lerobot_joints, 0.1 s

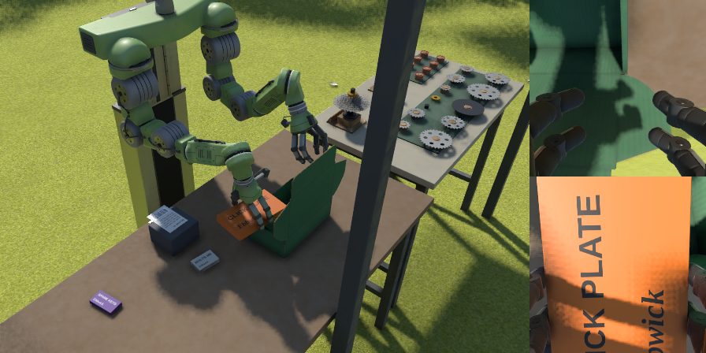R joints 2 -5 95 21 67 -141 67, 542 -159 902, 3 21 -98, 99 -15 0, 109, tips 19 -63 149, 18 62 149, -18 62 149, -18 -62 149. L joints -13 -6 81 62 48 -135 -32, 589 96 1006, 51 -7 -86, 6 100 -4, 57, tips 18 37 146, 18 -36 147, -18 -36 147, -18 37 147. Torso joints 614. Base. Camera 1311 -1050 2002, -49 60 -63, 77 64 1
{"right_j1.pos": 1.6, "right_j2.pos": -4.5, "right_j3.pos": 95.3, "right_j4.pos": 20.8, "right_j5.pos": 67.4, "right_j6.pos": -141.1, "right_j7.pos": 66.5, "right_grip.pos": 87, "right_thumb_x.pos": 18.5, "right_thumb_y.pos": -63.4, "right_thumb_z.pos": 149.1, "right_index_x.pos": 18.4, "right_index_y.pos": 61.7, "right_index_z.pos": 149.4, "right_middle_x.pos": -18.4, "right_middle_y.pos": 61.9, "right_middle_z.pos": 149.4, "right_ring_x.pos": -18.4, "right_ring_y.pos": -62.5, "right_ring_z.pos": 149.4, "left_j1.pos": -12.6, "left_j2.pos": -6.2, "left_j3.pos": 81.2, "left_j4.pos": 62.1, "left_j5.pos": 47.6, "left_j6.pos": -134.8, "left_j7.pos": -31.7, "left_grip.pos": 45, "left_thumb_x.pos": 18.1, "left_thumb_y.pos": 36.6, "left_thumb_z.pos": 146.3, "left_index_x.pos": 18.4, "left_index_y.pos": -36.3, "left_index_z.pos": 146.6, "left_middle_x.pos": -18.4, "left_middle_y.pos": -36.3, "left_middle_z.pos": 146.5, "left_ring_x.pos": -18.4, "left_ring_y.pos": 36.5, "left_ring_z.pos": 146.7, "t1.pos": 613.5, "forward.pos": 0.0, "left.pos": 0.0, "turn_left.pos": 0.0}

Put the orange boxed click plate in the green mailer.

{"right_j1.pos": -3.3, "right_j2.pos": -0.6, "right_j3.pos": 92.7, "right_j4.pos": 18.9, "right_j5.pos": 67.6, "right_j6.pos": -141.4, "right_j7.pos": 63.8, "right_grip.pos": 75, "right_thumb_x.pos": 18.5, "right_thumb_y.pos": -54.7, "right_thumb_z.pos": 150.9, "right_index_x.pos": 18.4, "right_index_y.pos": 44.9, "right_index_z.pos": 151.6, "right_middle_x.pos": -18.4, "right_middle_y.pos": 46.3, "right_middle_z.pos": 151.7, "right_ring_x.pos": -18.4, "right_ring_y.pos": -45.7, "right_ring_z.pos": 151.7, "left_j1.pos": -12.5, "left_j2.pos": -6.2, "left_j3.pos": 81.2, "left_j4.pos": 62.2, "left_j5.pos": 47.6, "left_j6.pos": -134.8, "left_j7.pos": -31.7, "left_grip.pos": 45, "left_thumb_x.pos": 18.1, "left_thumb_y.pos": 36.0, "left_thumb_z.pos": 146.4, "left_index_x.pos": 18.4, "left_index_y.pos": -36.0, "left_index_z.pos": 146.7, "left_middle_x.pos": -18.4, "left_middle_y.pos": -36.1, "left_middle_z.pos": 146.6, "left_ring_x.pos": -18.4, "left_ring_y.pos": 36.8, "left_ring_z.pos": 146.7, "t1.pos": 613.6, "forward.pos": -0.1, "left.pos": 0.0, "turn_left.pos": 0.0}
